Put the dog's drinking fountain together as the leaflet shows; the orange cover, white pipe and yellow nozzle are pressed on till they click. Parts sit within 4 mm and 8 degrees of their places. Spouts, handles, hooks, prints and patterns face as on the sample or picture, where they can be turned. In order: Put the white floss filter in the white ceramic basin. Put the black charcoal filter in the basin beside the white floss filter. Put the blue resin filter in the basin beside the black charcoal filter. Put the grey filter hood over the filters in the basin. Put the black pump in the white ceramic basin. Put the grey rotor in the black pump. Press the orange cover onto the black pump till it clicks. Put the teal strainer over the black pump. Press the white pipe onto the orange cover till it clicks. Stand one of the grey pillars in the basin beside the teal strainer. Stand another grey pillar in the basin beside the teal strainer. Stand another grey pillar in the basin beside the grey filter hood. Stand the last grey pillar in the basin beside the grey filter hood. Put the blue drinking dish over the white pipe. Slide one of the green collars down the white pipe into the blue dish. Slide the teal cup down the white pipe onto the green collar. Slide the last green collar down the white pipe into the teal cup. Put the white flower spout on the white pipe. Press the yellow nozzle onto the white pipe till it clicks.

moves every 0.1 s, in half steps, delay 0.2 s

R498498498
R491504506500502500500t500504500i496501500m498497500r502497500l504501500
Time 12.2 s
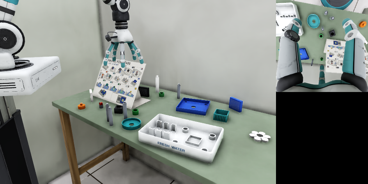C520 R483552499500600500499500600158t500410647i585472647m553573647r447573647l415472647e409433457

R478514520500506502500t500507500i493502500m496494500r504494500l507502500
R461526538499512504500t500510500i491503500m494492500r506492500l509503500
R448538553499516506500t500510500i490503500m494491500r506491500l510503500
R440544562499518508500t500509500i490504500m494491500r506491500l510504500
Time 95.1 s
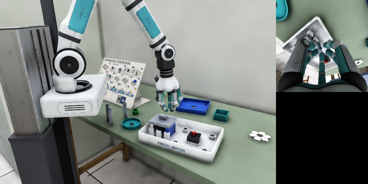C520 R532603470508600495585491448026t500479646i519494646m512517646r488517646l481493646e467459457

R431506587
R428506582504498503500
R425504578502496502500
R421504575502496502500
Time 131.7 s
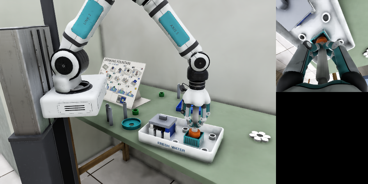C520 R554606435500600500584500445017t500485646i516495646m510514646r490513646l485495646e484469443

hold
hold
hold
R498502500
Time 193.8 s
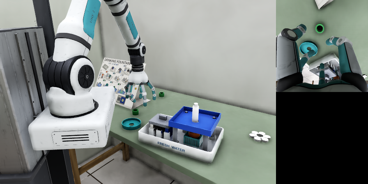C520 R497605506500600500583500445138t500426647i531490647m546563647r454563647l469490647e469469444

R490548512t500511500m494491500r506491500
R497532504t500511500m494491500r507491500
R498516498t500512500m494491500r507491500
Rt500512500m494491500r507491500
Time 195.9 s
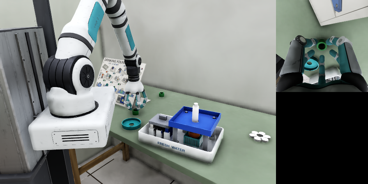C520 R493618511500600500583500445049t500468646i531490646m519526647r481526646l469490647e470475452

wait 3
R500512498
R500526498
R499530496
R498524498
R498512498
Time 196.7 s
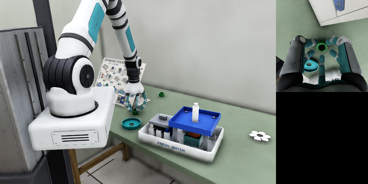C520 R494622511500600500583500445049t500468646i531490646m519526647r481526646l469490647e471478454

hold
hold
Rt500501500i499501500m499498500r500499500l501500500
Rt500505500i496502500m496495500r502497500l505501500
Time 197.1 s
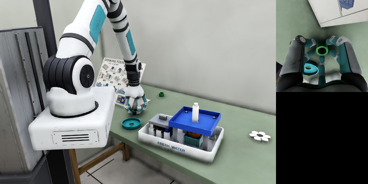C520 R493624511500600500583500445049t500468646i531490646m519526647r481526646l469490647e472479455

Rt500508500i492503500m494493500r505494500l508503500
Rt500510500i490503500m493491499r506492500l511504500
Rt500510500i490503500m496495499r507491500l510503500
Rt500505500i495501500m497495500r503496500l505502500
Rt500505497i493502496m495493496r504495497l508502496
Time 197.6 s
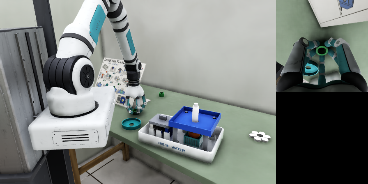C520 R493624511500600500583500445032t500476647i523493647m514520647r486519647l477493647e472479455

Rt500515491i479507487m486480487r513482487l522507486
Rt500524484i467511476m479471475r520472476l534510475
Rt500527483i465512473m477469472r521470473l537511472
R500494498t500526483m478469472
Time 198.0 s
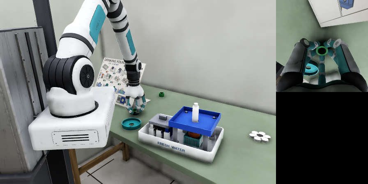C520 R493625511500600500583500445029t500478646i521493646m513519647r487518646l479494646e472479455

R500476498
R501454496l536509473
R506436489
R516428477498500500500
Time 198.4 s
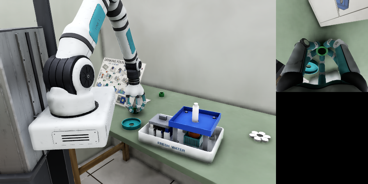C520 R494621511500600500583500445028t500478646i521493646m512518646r487518646l479494646e471478454

R532428457
R546434439
R556442427
R563450420
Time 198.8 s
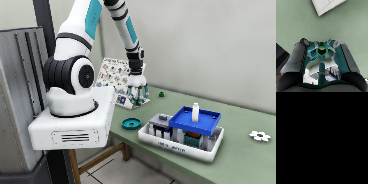C520 R500605503500600500583500445028t500478646i521493646m512518646r487518646l479494646e470467441

R564452418
R564452418
R564450418
R564450416
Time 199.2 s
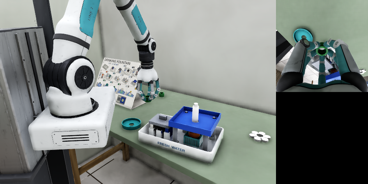C520 R512596488500600500583500445028t500478646i521493646m512518646r487518646l479494646e471462430

R564450416
R564452418
R566452418
R566450418
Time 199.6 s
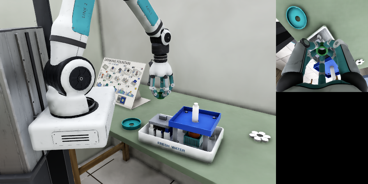C520 R526586470500600500583500445028t500478646i521493646m512518646r487518646l479494646e469458418

R564450418i466513474m480468473l537508473
R564450418
R566452418
R561460420
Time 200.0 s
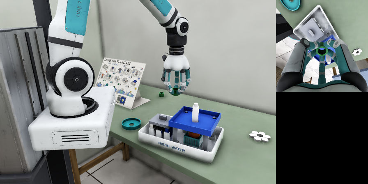C520 R542574451500600500583500445028t500478646i521493646m513518646r487518646l479494646e468455408

R553492432
R540524448
R522540469
R508536487
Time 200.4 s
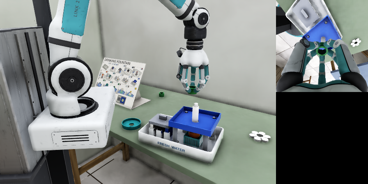C520 R553572437500600500583500445028t500478646i521493646m513518646r487518646l479494646e472456406

R499522496500500498500
hold
hold
hold
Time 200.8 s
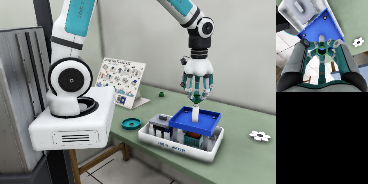C520 R554577435500600500583500445028t500478646i521493646m513518646r487518646l479494646e475457406

R498498500
hold
Ri467514474m480468472r520470474l537507473
R496498499
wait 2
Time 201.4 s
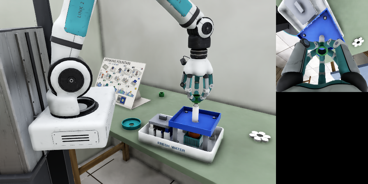C520 R554577435500600500583500445028t500478646i521493646m512518646r487518646l479494646e475457406

hold
R501514496
R501528494502500500500
R501530496
R498526498
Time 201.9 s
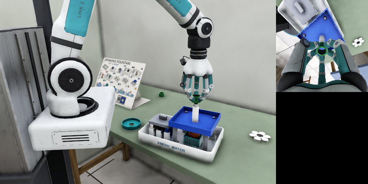C520 R554579435500600500583500445028t500478646i521493646m512518646r487518646l479493646e477458407

R496534497
R498542498
R498548498
R498548498
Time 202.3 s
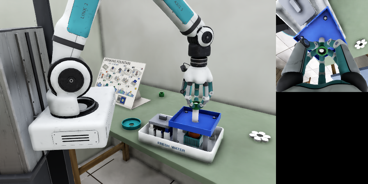C520 R555585435500600501583500445028t500478646i521493646m512518646r487518646l479493646e480459408

R496544497
R498534498
R498516498
hold
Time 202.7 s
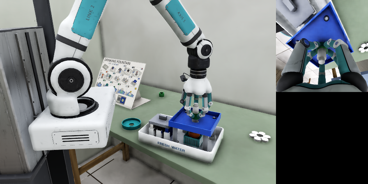C520 R554596435500600501583501445028t500478646i521493646m512518646r487518646l479493646e486462410

hold
hold
Rt500509494i483507489m490482488r510486489l519504488
Rt500488498i506498499m504505499r496505499l494498499
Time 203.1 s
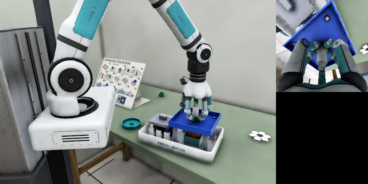C520 R554598435500600501583500445028t500478646i521493646m512518646r487518646l479493646e487463411

Rt500491497i507498499
Rt500491496i507499499m503506499r496506499l493499499
Rt500484501i507499499m503506499r496506500l493499499
Rt500480503i510497501m506508501r494509501l491497501
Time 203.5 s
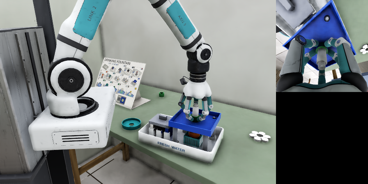C520 R555598435500600501583500445039t500470643i525492645m515521645r485520644l475492645e487463411

Rt500484504i511496502m507509502r493510502l489496502
Ri513495502m508510502r493511502l488495502
Ri512496501m508510501r492511501l488496501
Ri511496501m507509501r493510501l489496501
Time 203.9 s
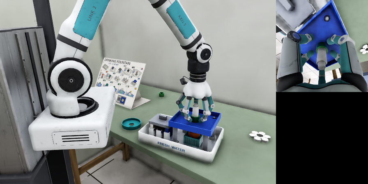C520 R555598435500600501583500445066t500451646i536489646m521530646r478530645l465489646e487463411

Rm506507500l492497500
hold
R498496498
R498476500t500496500i504499500m503504500r497504500l496499500
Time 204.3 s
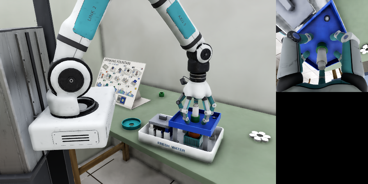C520 R555598435500600501583500445084t500449646i547484647m529539647r471540647l453485647e487463411

R494452501t500493500i507498500m504506500r495506500l493498500
R473436513t500490500i510497500m506509500r494508500l490497500
R450436529t500491500i509497500m506508500r494508500l491497500
R426470548
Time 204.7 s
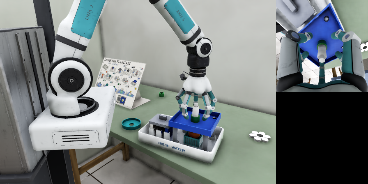C520 R554592435500600501583500445094t500445646i552483647m532544647r468544647l448483647e484461410

R413508555500500502500r498503500
R408528558
R408530558l499500500
R408530560
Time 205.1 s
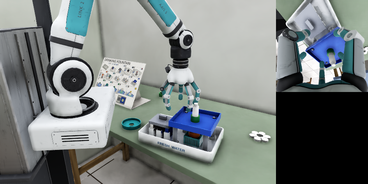C520 R538588446500600500583500445109t500438646i559481647m537551647r463551647l441481647e473457409

R406530560
R406530558
R406530558
R408532558
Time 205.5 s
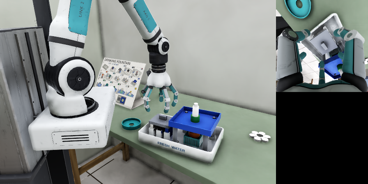C520 R518595459500600500583500445110t500437646i559481647m537551647r463551647l441481647e468456413

R410532559
R415540554
R426550548500500502500
R447562535
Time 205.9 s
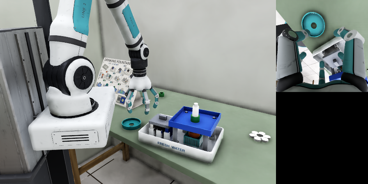C520 R499602472500600500583500445110t500437646i559481647m537551647r463551647l441481647e465457420

R465570522
R482560509
R493542503
R498520500
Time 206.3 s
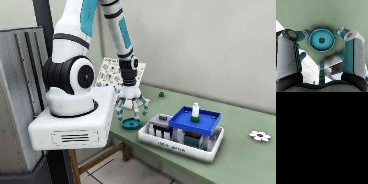C520 R488616479500600499583500445110t500437646i559481647m537551647r463551647l441481647e467462434

hold
hold
hold
R500500498
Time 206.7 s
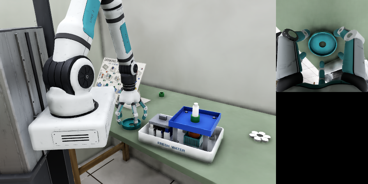C520 R488620479499600500583500445110t500437646i559481647m537551647r463551647l441481647e469465438

hold
R500506498
R500518500
R502526500502500498500
R502526498
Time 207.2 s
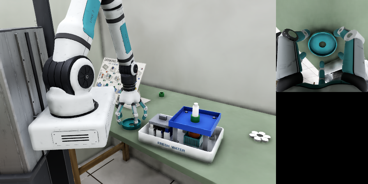C520 R488621479499600500583500445110t500437646i559481647m537551647r463551647l441481647e470467440

R500516498
R500506498
hold
hold
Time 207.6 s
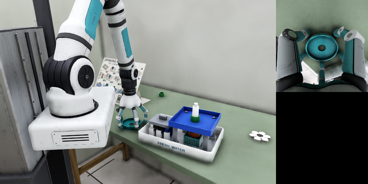C520 R488626479500600500583500445110t500437646i559481647m537551647r463551647l441481647e471469443

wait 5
Rt500504500i497501500m498497500r502497500l503501500
R501500496t500507500i494502500m496494500r504495500l506502500
Rt500510500i491503500m494492500r506492500l510503500
R500498498t500501500i499500500m499499500r501499500l501500500
Rt500509499i488504498m492490498r508490498l512504498
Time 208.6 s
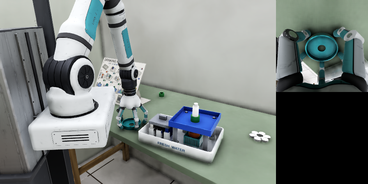C520 R489626479500600500583500445101t500442646i556482647m535547647r465548647l444482647e471469443

Rt500519497i474509494m483478494r516477494l526509494
Rt500531492i460513486m475466486r525466486l540513486
Rt500531491i460513485m475466485r525466485l541513485
R498488498t500529491i463512486m477468486r523468486l538512486
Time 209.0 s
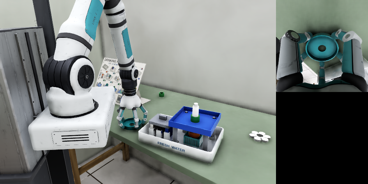C520 R489626479500600500583500445091t500447646i551484646m531543646r469543646l449484646e471469443

R498468498t500526493i466511489m479471489r521470489l535510489
R503446494t500523494i469510490m480473490r519473490l532509490
R512432490t500522495i471509492m482475492r518474492l530508492
R528426479t500521495i473509492m483476492r517475492l529508492
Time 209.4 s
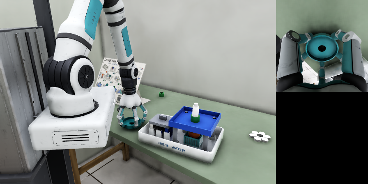C520 R489621479500600500583500445089t500448646i550484646m531543646r469543646l450484646e469465438

R545428467t500520495r517476492l528508492
R563434457i474508493m483477493r517476493l528508493
R574440451
R579444445i473509493
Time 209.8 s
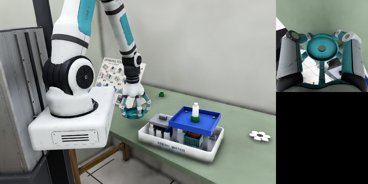C520 R494608475500600501583501445090t500448646i550484646m531543646r469543646l449484646e466460427

R579446445r517476492l529508492
R579446445
R581444444
R581444444
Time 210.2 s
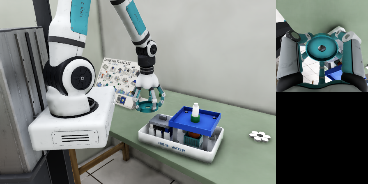C520 R513594463499600501583501445090t500447646i550484646m531543646r469543646l449484646e465455412

R581446446
R581446446
R581444446
R579444443
